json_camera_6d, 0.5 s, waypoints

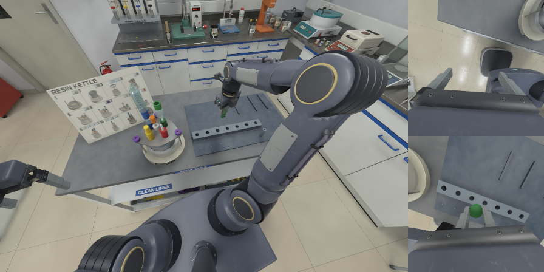R 96 -120 674, -8 49 87, 77 -52 36, 28. L -427 149 350, 0 57 82, 93 -31 22, 110. Base. Head -22 55. Camera 659, 0 -57 -82
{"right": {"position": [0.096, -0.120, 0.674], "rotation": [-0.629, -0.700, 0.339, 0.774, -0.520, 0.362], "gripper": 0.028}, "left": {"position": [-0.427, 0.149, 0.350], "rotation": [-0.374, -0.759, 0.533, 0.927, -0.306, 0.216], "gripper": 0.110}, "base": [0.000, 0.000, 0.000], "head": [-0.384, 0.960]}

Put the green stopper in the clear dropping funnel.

{"right": {"position": [-0.061, -0.159, 0.566], "rotation": [-0.735, -0.617, 0.282, 0.673, -0.608, 0.422], "gripper": 0.000}, "left": {"position": [-0.427, 0.149, 0.350], "rotation": [-0.374, -0.759, 0.533, 0.927, -0.307, 0.215], "gripper": 0.110}, "base": [0.000, 0.000, 0.000], "head": [-0.384, 0.960]}
